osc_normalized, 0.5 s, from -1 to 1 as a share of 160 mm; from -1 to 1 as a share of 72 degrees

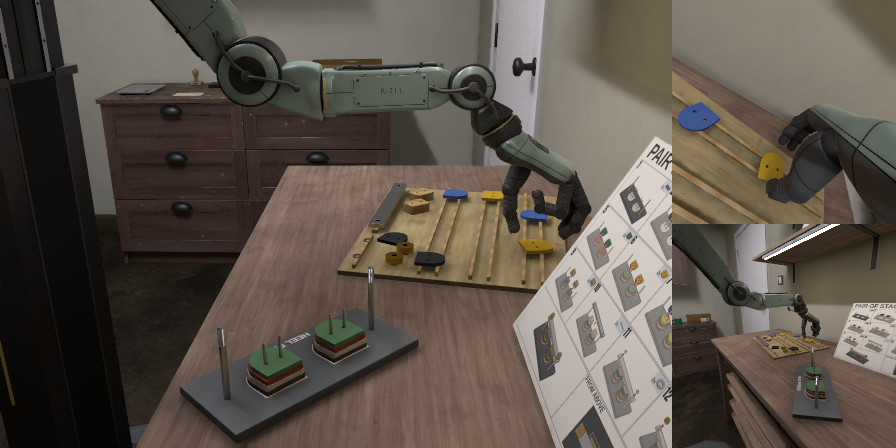R 771 150 59, 0 0 -100, 100 4 0, 60, tips 19 16 149, 31 96 150, 8 96 149, -13 48 79. Base. Camera 737 -924 452, -27 90 -35, 96 28 -2

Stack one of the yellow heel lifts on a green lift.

[-0.009, 0.001, -0.169, 0.000, 0.000, 0.000, -0.04, 0.000, 0.000, 0.000, 0.000, 0.000, 0.000, 0.000, 0.000, 0.000, 0.000, 0.000, 0.000, 0.000, 0.000, 0.000]
